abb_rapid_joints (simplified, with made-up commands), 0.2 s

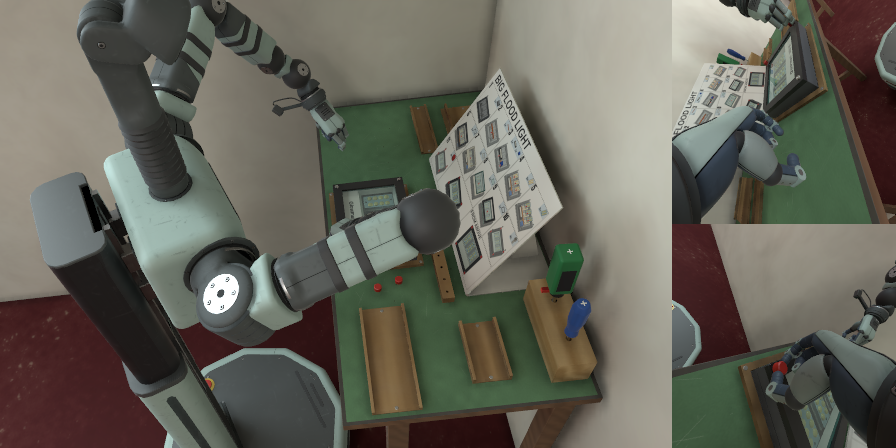R joints 113 16 36 120 0 -1 -96, 341 10 831, 2 4 -100, -13 99 4, 6, tips 15 25 90, 15 50 91, 6 37 56, -8 36 50. L joints 129 42 -7 98 -25 -30 -110, 474 305 853, 21 -3 -98, -16 99 -6, 20, tips 14 -17 90, 14 -62 91, 5 -37 62, -8 -34 56. Torso joints 711. Base. Camera 39 -706 1869, 24 59 -77, 88 -46 -8
T_ROB_R: MoveAbsJ [112.8,16.3,35.9,120.3,-0.4,-1.3,-95.7], v10, fine, tool0;
T_ROB_R: g_MoveTo 5.7;
T_ROB_R: Set_thumb [14.7,25.2,90.2];
T_ROB_R: Set_index [15.3,50.4,91.5];
T_ROB_R: Set_middle [5.6,36.5,56.1];
T_ROB_R: Set_ring [-8.2,35.6,49.5];
T_ROB_L: MoveAbsJ [128.6,41.6,-6.7,97.9,-25.3,-30.0,-109.9], v10, fine, tool0;
T_ROB_L: g_MoveTo 19.6;
T_ROB_L: Set_thumb [13.6,-17.2,90.4];
T_ROB_L: Set_index [13.7,-62.0,90.9];
T_ROB_L: Set_middle [5.1,-36.8,62.2];
T_ROB_L: Set_ring [-8.2,-34.0,55.5];
Set_torso [710.9];
Set_base [0.0,0.0,0.0];

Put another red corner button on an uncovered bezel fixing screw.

T_ROB_R: MoveAbsJ [112.5,16.3,35.8,120.0,-0.5,-1.2,-95.9], v10, fine, tool0;
T_ROB_R: g_MoveTo 2.0;
T_ROB_R: Set_thumb [14.3,27.1,89.2];
T_ROB_R: Set_index [16.0,46.6,89.7];
T_ROB_R: Set_middle [5.5,36.5,56.8];
T_ROB_R: Set_ring [-8.2,35.6,49.4];
T_ROB_L: Set_thumb [14.1,-17.5,90.4];
T_ROB_L: Set_index [13.6,-62.1,90.9];
T_ROB_L: Set_middle [5.1,-36.8,61.8];
T_ROB_L: Set_ring [-8.2,-34.1,55.3];
Set_base [0.0,0.1,0.0];
